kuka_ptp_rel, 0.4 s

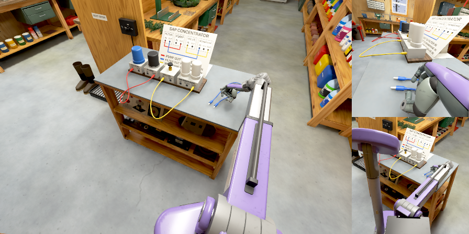R joints 34 88 217 46 -88 -47, 689 -249 915, -18 47 -87, 93 36 0, 10, tips 18 27 104, 17 69 105, 6 36 86, -8 32 78, -18 32 70. Torso joints 607. Base. Camera 33 157 1583, 64 -11 -76, -16 -99 0

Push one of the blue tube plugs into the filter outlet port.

PTP_REL {A1 -1.51, A2 -1.22, A3 11.3, A4 -0.46, A5 -1.25, A6 -3.10}
